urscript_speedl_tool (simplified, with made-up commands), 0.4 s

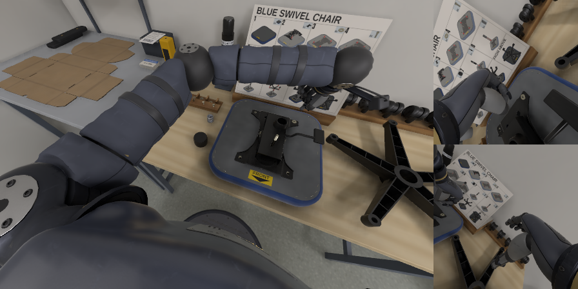R 525 196 222, 1 94 35, 2 -35 94, 94, tips 15 -8 124, 21 101 125, 4 101 125, -13 102 122, -27 99 105. L 296 349 380, -18 97 14, -62 0 -78, 0, tips 28 -52 84, 16 -53 126, 6 -44 80, -10 -41 75, -24 -39 68. Base. Head 21 57. Camera 472, 0 84 55, 100 0 0

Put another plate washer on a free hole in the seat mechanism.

right: speedl(in_tool([0.000, 0.000, 0.000, 0.00, 0.00, 0.00]), a=5)
right: rq_move(5)
right: set_thumb([0.000, 0.000, 0.000])
right: set_index([0.000, 0.000, 0.000])
right: set_middle([0.000, 0.000, 0.000])
right: set_ring([0.000, 0.000, 0.000])
right: set_little([0.000, 0.000, 0.000])
left: speedl(in_tool([-0.015, 0.000, 0.001, 0.02, 0.02, 0.01]), a=5)
left: rq_move(255)
left: set_thumb([-0.005, 0.004, -0.001])
left: set_index([0.002, 0.005, -0.001])
left: set_middle([0.000, -0.001, -0.011])
left: set_ring([-0.001, -0.001, -0.009])
left: set_little([0.001, 0.000, -0.002])
set_base([0.000, 0.000, 0.000])
set_head([0.00, 0.00])
